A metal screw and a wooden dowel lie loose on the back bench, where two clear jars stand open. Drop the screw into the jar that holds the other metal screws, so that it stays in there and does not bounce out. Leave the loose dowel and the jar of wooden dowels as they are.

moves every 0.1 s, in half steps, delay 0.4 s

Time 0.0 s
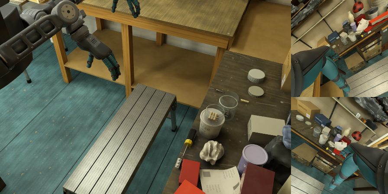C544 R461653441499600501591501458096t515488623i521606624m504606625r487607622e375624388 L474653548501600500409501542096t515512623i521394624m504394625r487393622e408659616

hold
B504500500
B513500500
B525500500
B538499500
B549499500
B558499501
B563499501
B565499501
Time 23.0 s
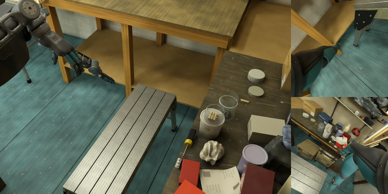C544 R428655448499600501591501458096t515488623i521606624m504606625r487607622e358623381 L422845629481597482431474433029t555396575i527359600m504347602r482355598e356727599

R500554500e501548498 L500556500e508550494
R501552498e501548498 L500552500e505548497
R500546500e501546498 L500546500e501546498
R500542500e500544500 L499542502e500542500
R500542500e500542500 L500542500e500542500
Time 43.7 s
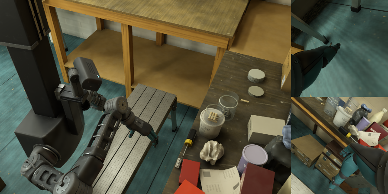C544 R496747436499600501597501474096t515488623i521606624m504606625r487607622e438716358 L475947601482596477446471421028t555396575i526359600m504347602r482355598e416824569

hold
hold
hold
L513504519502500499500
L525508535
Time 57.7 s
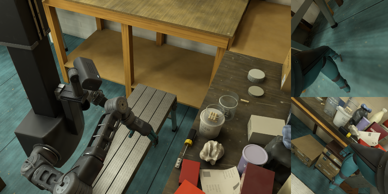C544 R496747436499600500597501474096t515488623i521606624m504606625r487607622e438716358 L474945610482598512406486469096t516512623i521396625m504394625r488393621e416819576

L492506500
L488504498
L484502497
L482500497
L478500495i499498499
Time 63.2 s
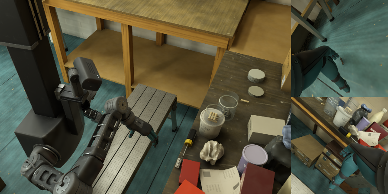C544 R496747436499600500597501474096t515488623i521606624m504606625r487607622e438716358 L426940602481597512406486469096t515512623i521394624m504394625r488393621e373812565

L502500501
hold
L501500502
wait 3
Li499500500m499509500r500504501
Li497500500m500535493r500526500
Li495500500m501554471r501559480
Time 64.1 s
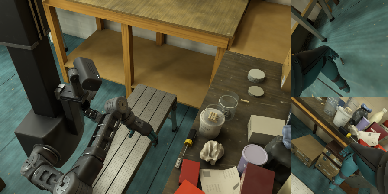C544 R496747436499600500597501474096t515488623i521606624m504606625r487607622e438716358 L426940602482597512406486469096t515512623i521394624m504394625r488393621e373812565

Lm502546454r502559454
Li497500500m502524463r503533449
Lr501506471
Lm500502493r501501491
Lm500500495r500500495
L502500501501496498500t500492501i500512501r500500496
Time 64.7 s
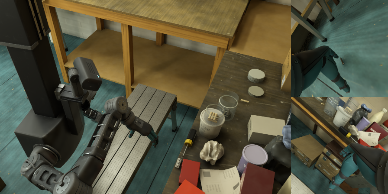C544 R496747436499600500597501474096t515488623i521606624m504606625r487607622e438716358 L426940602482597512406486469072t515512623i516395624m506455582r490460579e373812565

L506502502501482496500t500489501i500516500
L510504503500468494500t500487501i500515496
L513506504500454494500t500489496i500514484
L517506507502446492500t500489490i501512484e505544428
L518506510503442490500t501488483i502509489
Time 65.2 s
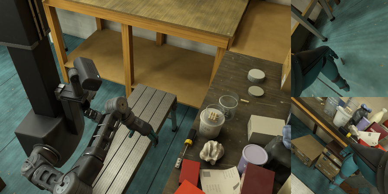C544 R496747436499600501597501474096t515488623i521606624m504606625r487607622e438716358 L426940603482598512408488464058t515505624i515407625m506456574r490460566e373813563

L519508512503440490500t501490486i502510497
L521512513502440492500t501488492i501511500
L523516513502442492500t500489497i500505500
L524516511502442492500e563538450
L520514510502442492500t500496498i501506497m500500499r500500498e559528472
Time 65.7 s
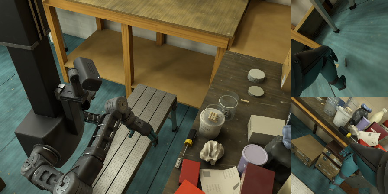C544 R496747436499600500597501474096t515488623i521606624m504606625r487607622e438716358 L430941605485599505430494428031t516487611i517425608m506456574r490460566e374821550

L517510514505442491500t500501500i500502500m501500500r500500499e553520485
L513510512505442491500t501499501m500500501r500500501e554518487
L512510508502440492500t501499501i500500501m500500501r500500501e559518487
L511508505502444492500t501491497i502509496m500500498r500500499
L508506502502452492500t500499499i500501499m500500501r500501500
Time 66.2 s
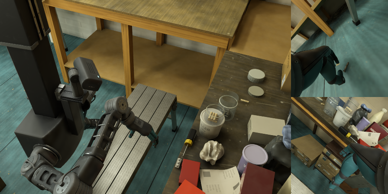C544 R496747436499600500597501474096t515488623i521606624m504606625r487607622e438716358 L435945607492600500477498403013t517474605i518435606m506456573r490460565e389833535

L503504503502466494500t500500501i499497501m500500501r500500501
L499502502501482498500r500500501
hold
hold
hold
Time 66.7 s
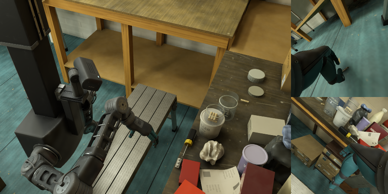C544 R496747436499600500597501474096t515488623i521606624m504606625r487607622e438716358 L438948609501600500528500404009t517471606i518436607m506457574r490460566e404837532

L499512502
L497526503500498500500
L495532503
L495534503
L496532501
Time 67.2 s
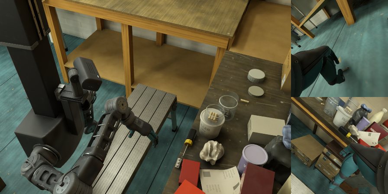C544 R496747436499600500597501474096t515488623i521606624m504606625r487607622e438716358 L437948609501600500530500405011t517472607i517434608m506457574r490460566e405837532

L499526502
L499520502
L500514500
hold
hold
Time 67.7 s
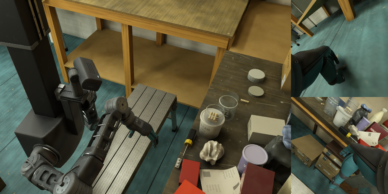C544 R496747436499600500597501474096t515488623i521606624m504606625r487607622e438716358 L436956610501600500531499405011t517472607i517434608m506457574r490460566e412837538

hold
hold
hold
hold
L498502499
Li500501501
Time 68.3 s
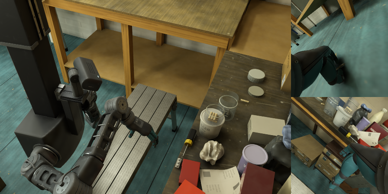C544 R496747436499600500597501474096t515488623i521606624m504606625r487607622e438716358 L436959610501600500531499405011t517472607i517434607m506457574r490460566e416836542

hold
L499502498i500500501
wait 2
L499506496
L499508496t500495500i500505501
Li500504501
Li500504501
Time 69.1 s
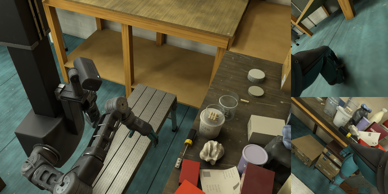C544 R496747436499600500597501474096t515488623i521606624m504606625r487607622e438716358 L436959610501600500531500405011t517472607i518435608m506457574r490460566e416836543

L501508490499500502500i500504501
Lt500497500i500504501
Lt500497500
L502508488498500499500t500496500i500505501
hold
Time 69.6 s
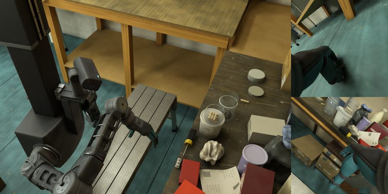C544 R496748436499600501597501474096t515488623i521606624m504606625r487607622e438716358 L436959611501600500531500405006t517469607i518438607m506457574r490460566e417836543

Lt500497500i500505500
Lt500498500
Lt500498500i500505500
Lt500498500
Lt500497500
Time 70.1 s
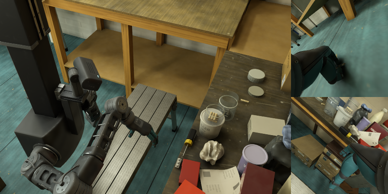C544 R496748436499600501597501474096t515488623i521606624m504606625r487607622e438716358 L436959612500600501531501405000t517464607i518442608m506457574r490460566e417836544

Lt500501499i500501499
Lt501499498i501503498m500500497r500500497
hold
Lm500500497r500500497
L504500487i500503500m500500497r500500497
L504492487m500500497r500500497
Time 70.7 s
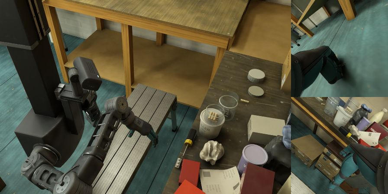C544 R496748436499600501597501474096t515488623i521606624m504606625r487607622e438716358 L436959612500600501531501405000t517463607i518442608m506457574r490460566e417836544

L503484490m500500497
L500478500t500498499m500500497r500499498
L499470504m500499498
L501468502r500499499
L501480498
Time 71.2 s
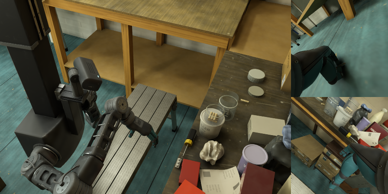C544 R496747436499600500597501474096t515488623i521606624m504606625r487607622e438716358 L436958609500600500531500405000t518463605i519444607m506456569r490460561e414836540

hold
L500500500
hold
Lt500498500
Li501502499
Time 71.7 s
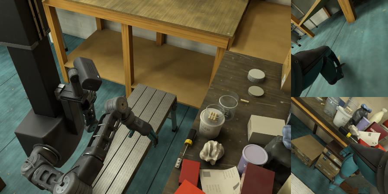C544 R496747436499600500597501474096t515488623i521606624m504606625r487607622e438716358 L436952609500600500531500405000t518463605i519444607m506456566r490459559e408837534

L499494498500506500500
L499480498500518500500i500503499
L496460501500532500500
L494444500500544500500e402478499
L494434498500550500500e379462526
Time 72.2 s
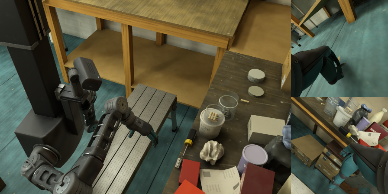C544 R496747436499600500597501474096t515488623i521606624m504606625r487607622e438716358 L436952609500600500531500405000t518463606i519444607m506456566r490459559e408837534

L495428496498552499500e379450538
L499424496499552498500e393444541
L502422492499552498500
L503422490498552499500
L502420492498552499500
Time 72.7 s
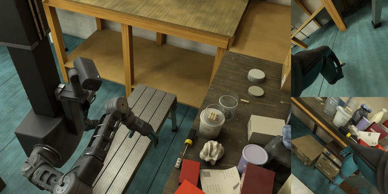C544 R496748436499600500597501474096t515488623i521606624m504606625r487607622e438716358 L435938609499600501496501400000t518463606i519444607m506456566r490459559e383830535

L501424496498552499500
L501430496498554499500
L502442494498548499500
L504456495498540499500
L503472497500526500500
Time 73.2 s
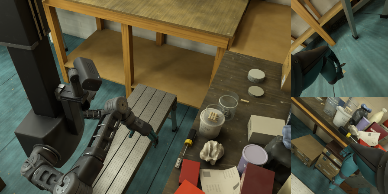C544 R496747436499600500597501474096t515488623i521606624m504606625r487607622e438716358 L436918606500600500451500413000t518463606i519444607m506456566r490459559e362811550

L501488498500512500500
hold
L500500500
hold
hold
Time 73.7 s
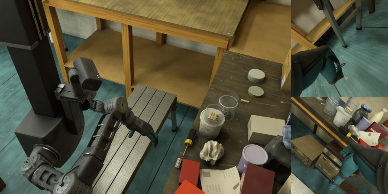C544 R496747436499600501597501474096t515488623i521606624m504606625r487607622e438716358 L437906605500600500425500434000t518463606i519444607m506456566r490459559e357796563

hold
L501500502
hold
hold
hold
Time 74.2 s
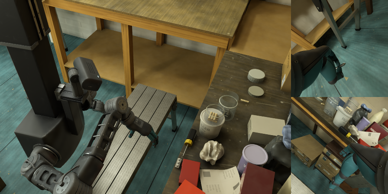C544 R496747436499600500597501474096t515488623i521606624m504606625r487607622e438716358 L437906605500600500424500435000t518463606i519444607m506456566r490459559e357795564

R500498500 L500496500
R500492500e500492500 L500492500e499494498
R500484500e500484500 L500484500e499486498
R500478500e500476500 L500478500e501478498
R500470500e500470500 L500470500e500470500
R500462500e500462500 L500462500e500462500
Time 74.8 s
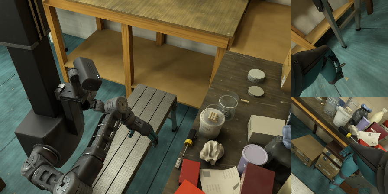C544 R496747436499600500597501474096t515488623i521606624m504606625r487607622e438715358 L437905605500600500424500435000t518463606i519444607m506456566r490459559e357795564

R500456500e500458500 L500454500e499456502
R500450500e499454502 L500448500e498450501
R500448500e499454502 L500448500e498450501
R500454500e500456500 L500456500e500454500
R500456500e500456500 L500458500e500456500
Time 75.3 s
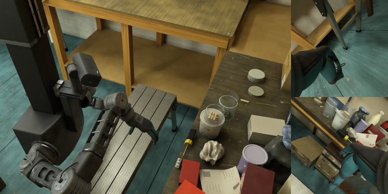C544 R496739436499600500597501474096t515488623i521606624m504606625r487607622e438706358 L437897605500600500424500435000t518463606i519444607m506456566r490459559e357786564

R500458500e500456500 L500458500e500456500
R500456500e500456500 L499456502e500456500
R500458500e500456500 L500456500e500456500
R500456500e500456500 L500454500e498456499
R500458500e500458500 L500458500e500458500
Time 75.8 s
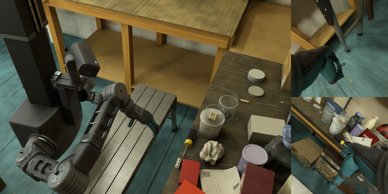C544 R496726436499600500597501474096t515488623i521606624m504606625r487607622e438694358 L437884605500600500424500435000t518463606i519444607m506456566r490459559e357773564

R500460500e500460500 L500460500e500460500
R500460500e500460500 L500462500e500460500
R500460500e500460500 L500460500e500460500
R500460500e500460500 L500460500e500460500
R500462500e500460500 L500460500e500460500
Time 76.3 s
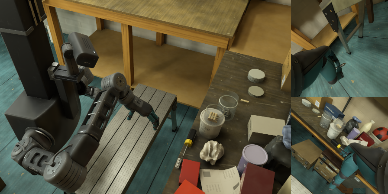C544 R496715436499600500597501474096t515488623i521606624m504606625r487607622e438683358 L437873605500600500424500435000t518463606i519444607m506456566r490459559e357762565

R500462500e500460500 L500462500e500460500
R500460500e500460500 L500462500e500460500
R500456500e500460500 L500458500e500458500
R500458500e500458500 L500458500e498458499
R500462500e500460500 L500460500e500460500
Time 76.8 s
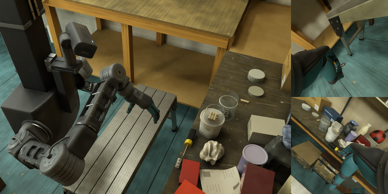C544 R496705436499600500597501474096t515488623i521606624m504606625r487607622e438675358 L437863605500600500424500435000t518463606i519444607m506456566r490459559e357754565

R500460500e500460500 L500460500e500460500
R500460500e502460501 L500460500e500460500
R500460500e500458500 L500460500e500458500
R500460500e500458500 L500460500e500458500
R500456500e500458500 L500456500e500456500
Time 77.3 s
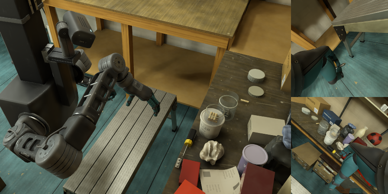C544 R496694436499600500597501474096t515488623i521606624m504606625r487607622e438662358 L437852605500600500424500435000t518463606i519444607m506456566r490459559e357741565

R500456500e500458500 L500456500e498456499
R500458500e500458500 L500458500e500458500
R500460500e500458500 L500460500e500458500
R500458500e500458500 L500458500e500458500
R500460500e500458500 L500458500e500458500
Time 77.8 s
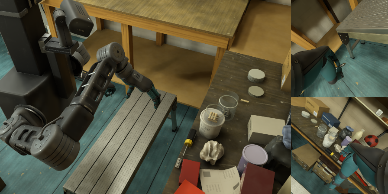C544 R496684436499600500597501474096t515488623i521606624m504606625r487607622e438653358 L437842605500600500424500435000t518463606i519444607m506456566r490459559e357732565

R500462500e500460500 L499462502e501462498
R500470500e502464499 L500470500e503468497
R500478500e502472499 L500478500e503476497
R500486500e501482498 L500486500e502484499
hold
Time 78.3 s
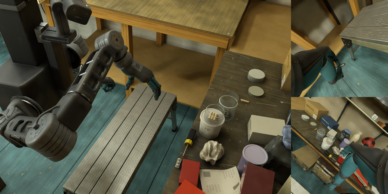C544 R496673436499600500597501474096t515488623i521606624m504606625r487607622e438642358 L437831605500600500424500435000t518463606i519444607m506456566r490459559e357721565

hold
hold
L511482491500506500500
L522464484500512500500e491486501
L535448475500518500500e484492485
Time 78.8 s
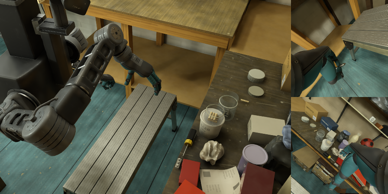C544 R496668436499600501597501474096t515488623i521606624m504606625r487607622e438636358 L437826605500600500424500435000t518463606i519444607m506456566r490459559e357715564

L544438465498520499500e482498476
L553430456498522499500e487500479
L563428452501522498500e495500490
L568432450501522498500e504498507
L569438446500522500500e511506512
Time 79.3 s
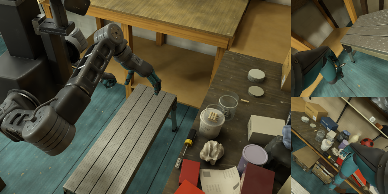C544 R496668436499600500597501474096t515488623i521606624m504606625r487607622e438636358 L442818602500600500418500442000t518463606i519444607m506456566r490459559e355714562

L572444443500522500500e517522505
L577448440498524499500e526540497
L580456437498524499500e535546502
L580460437500522500500e544554501
L580462437500522500500e551550510
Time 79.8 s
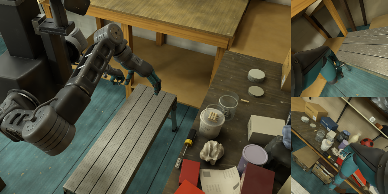C544 R496668436499600500597501474096t515488623i521606624m504606625r487607622e438636358 L459800588500600501408500460000t518463606i519444607m506456566r490459559e356716562

L581462435498522499500
L580460437498522499500
L578458438500522500500
L576454437500522500500
L574450437500522500500
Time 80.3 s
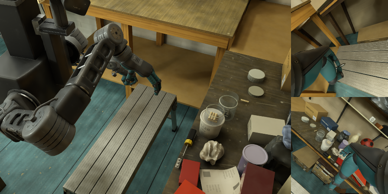C544 R496667436499600500597501474096t515488623i521606624m504606625r487607622e438636358 L480789572500600500402500480000t518463606i519444607m506456566r490459559e368728564

L571444438500522500500
L569440439500522500500
L566438441498524499500
L566436443498524499500
L563432444500522500500
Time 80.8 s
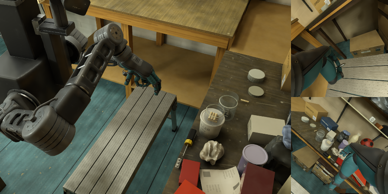C544 R496668436499600500597501474096t515488623i521606624m504606625r487607622e438636358 L500777555500600500400500500000t518463606i519444607m506456566r490459559e389734574

L559428443500522500500
L557426444498522499500
L554424446498522499500
L552420447500518500500
L549418448500514500500
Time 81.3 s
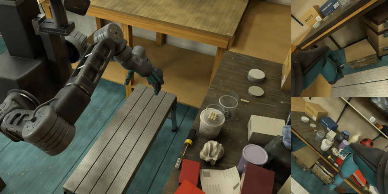C544 R496668436499600500597501474096t515488623i521606624m504606625r487607622e438636358 L516762542500600500402500519000t518463606i519444607m506456566r490459559e411734581

L549416448
L549416448
L549416448
L547416448e592462466
L550416446e590460459
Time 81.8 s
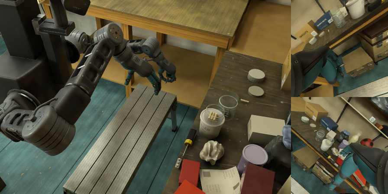C544 R496667436499600500597501474096t515488623i521606624m504606625r487607622e438636358 L531739526500600500407500536000t518463606i519444607m506456566r490459559e443725583

L554420446
L558426440499502498500
L563434438
L569446438
L576458436
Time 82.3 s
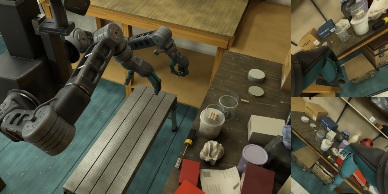C544 R496668436499600500597501474096t515488623i521606624m504606625r487607622e438636358 L544717513500600500407500536000t518463606i519444607m506456566r490459559e468717572

L579472432
L582484431
L583496433
L583504433
L583512433
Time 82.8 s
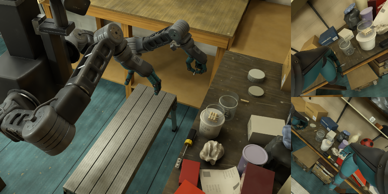C544 R496667436499600500597501474096t515488623i521606624m504606625r487607622e438636358 L562703496500600499407500537000t518463606i519444607m506456566r490459559e486707551

L581520435
L567528445
L552534460
L532532476501498498500
L519526487
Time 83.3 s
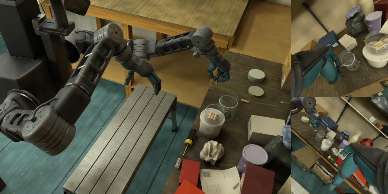C544 R496667436499600500597501474096t515488623i521606624m504606625r487607622e438636358 L584703479499600499407500537000t518463606i519444607m506456566r490459559e495695529

L508516494
hold
hold
hold
L504510501
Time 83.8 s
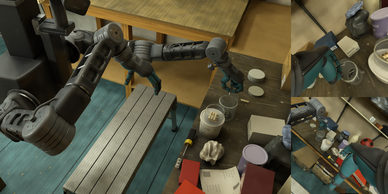C544 R496667436499600500597501474096t515488623i521606624m504606625r487607622e438636358 L594710471500600500407500536000t518463606i519444607m506456566r490459559e496691519

L507520504
L505522504
L502518501
hold
L500504500
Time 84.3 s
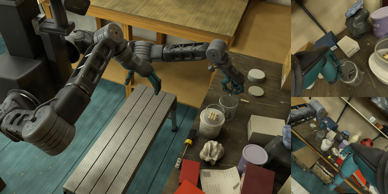C544 R496667436499600500597501474096t515488623i521606624m504606625r487607622e438636358 L595712471500600500407500536000t518463606i519444607m506456566r490459559e496692519

hold
hold
Lt500499500i501502499
Lt501500500i500501500
Lt500502500i500498500
Lt500505501i499495500
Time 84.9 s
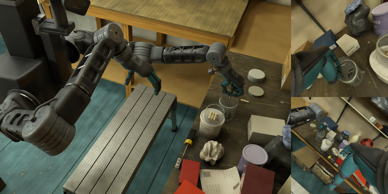C544 R496667436499600500597501474096t515488623i521606624m504606625r487607622e438636358 L596715471500600500407500536000t518463606i519444607m506456566r490459559e496693519

Lt500509501i499491500m500500502r500500502
Lt500507500m500502504r500501504
Lm500501505r500501505
Lm500500505r500501504
L500490500t498510500i498489500
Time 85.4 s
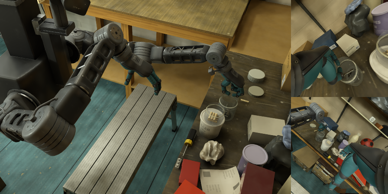C544 R496667436499600500597501474096t515488623i521606624m504606625r487607622e438636358 L596715471500600500407500536006t518468607i518439607m506456567r490459560e496693519

L500474500t498512502i498486501m500500502
L499454502t498511501r500500501
L496438505t499506501m500500501
L486428512
L473426525
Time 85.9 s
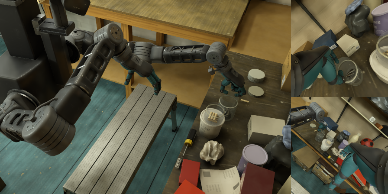C544 R496668436499600500597501474096t515488623i521606624m504606625r487607622e438636358 L595712471500600500407500536024t516480607i516426608m506456573r490460565e496691519

L463436539
L457452543
L459470540
L467480532
L479488521
